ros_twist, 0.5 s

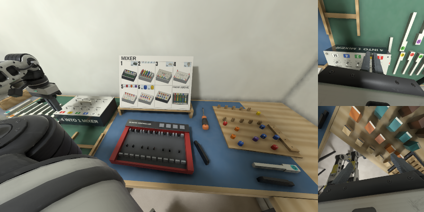R 294 -407 247, 0 0 -100, 0 -100 0, 110. L 97 688 145, 0 -1 -100, -44 90 -1, 8. Base. Head 40 37. Camera 106 56 461, 61 51 -60, 64 -77 0

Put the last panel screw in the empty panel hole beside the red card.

right_twist: {linear: {x: 0.000, y: 0.000, z: 0.000}, angular: {x: 0.00, y: 0.00, z: 0.00}}
right_gripper: {position: 0.110}
left_twist: {linear: {x: -0.028, y: 0.126, z: -0.040}, angular: {x: 0.00, y: 0.00, z: 0.45}}
left_gripper: {position: 0.000}
cmd_vel: {linear: {x: 0.000, y: 0.000}, angular: {z: 0.000}}
head: {pan: 0.00, tilt: 0.00}
